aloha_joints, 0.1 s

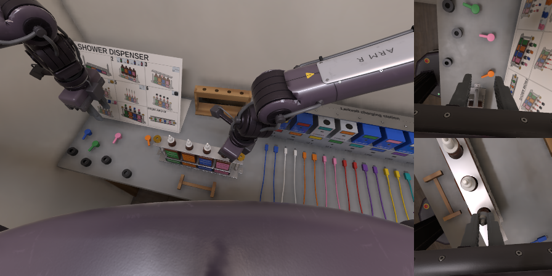R joints 111 33 -124 130 -50 -8 124, 363 -65 158, 13 20 -97, 84 -55 0, 12. L joints 118 59 -122 104 -79 12 -151, 469 321 226, 0 0 -100, 98 -22 0, 35. Torso joints 807. Base. Camera 121 0 680, 48 -1 -88, -1 -100 0
[2.060, 1.030, -2.129, 1.810, -1.382, 0.204, -2.632, 0.32, 1.939, 0.571, -2.173, 2.262, -0.874, -0.144, 2.159, 0.10, 0.807, 0.000, 0.000, 0.000]

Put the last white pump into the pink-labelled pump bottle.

[2.060, 1.029, -2.129, 1.808, -1.383, 0.205, -2.632, 0.46, 1.938, 0.570, -2.173, 2.262, -0.874, -0.144, 2.158, 0.20, 0.807, 0.000, 0.000, 0.000]
